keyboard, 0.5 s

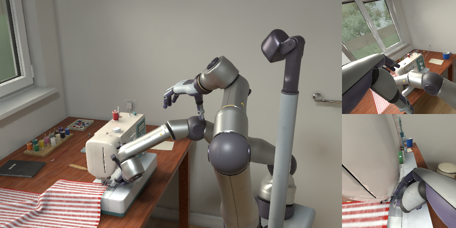R -249 829 1377, -66 71 25, 46 11 88, 0, tips 16 34 137, 24 67 138, 5 33 88, -11 28 78. L 48 421 1177, -5 93 37, 79 26 -56, 106, tips 17 12 136, 28 -115 137, 6 -116 138, -18 -116 134. Camera 928, 0 35 94, 100 1 0

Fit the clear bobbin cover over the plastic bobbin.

R> f3 w1
